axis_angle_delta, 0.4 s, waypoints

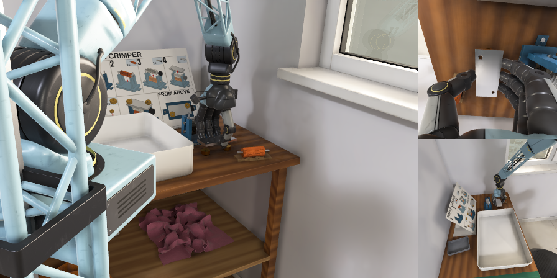R 780 -21 50, -1 -1 -100, 60 80 -1, 46, tips 0 -35 175, 30 35 178, 0 35 178, -30 34 178. Camera -387 -409 522, 88 31 -36, 35 -94 4

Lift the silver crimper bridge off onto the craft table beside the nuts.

position: 0.0 0.0 -2.0; rotation: -0.14 -0.99 -0.09 0.2; gripper: 3.2; thumb: 0.0 1.0 -0.2; index: 0.0 -0.6 -0.1; middle: 0.0 -0.5 -0.2; ring: 0.0 -0.5 -0.1
